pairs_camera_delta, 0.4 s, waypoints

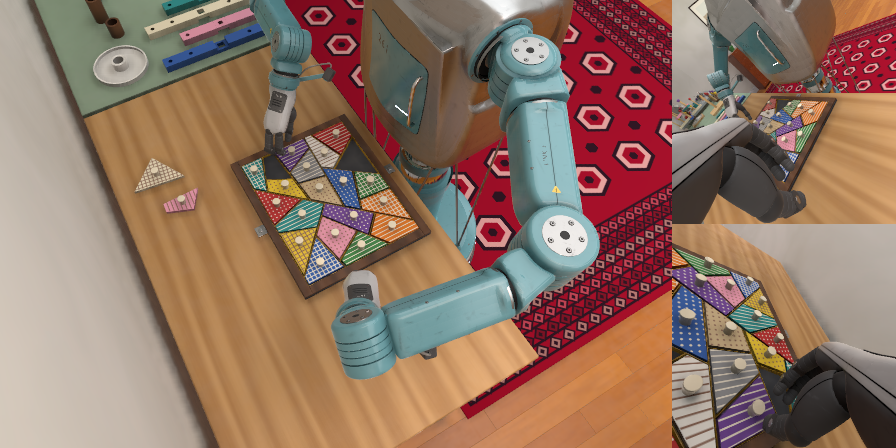R -118 -183 1166, 1 48 88, -40 80 -44, 24, tips 15 28 124, 21 67 125, 4 66 125. L 44 144 837, 2 48 88, 7 87 -48, 25, tips 15 -27 125, 21 -67 126, 4 -66 126. Base. Camera 986, -1 -48 -88

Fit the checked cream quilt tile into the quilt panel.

R: position x=-155 y=+2 z=-39 rotation rx=+0.3 ry=+3.0 rz=+5.2 grip=+1 thumb thumb_x=+1 thumb_y=-1 thumb_z=+0 index index_x=+0 index_y=+0 index_z=+0 middle middle_x=+0 middle_y=+0 middle_z=+0 | L: position x=+0 y=+0 z=+0 grip=-1 thumb thumb_x=+0 thumb_y=+0 thumb_z=+0 index index_x=+0 index_y=-1 index_z=+0 middle middle_x=+0 middle_y=+0 middle_z=+0 | base forward=+0 left=+0 turn_left=+0.0
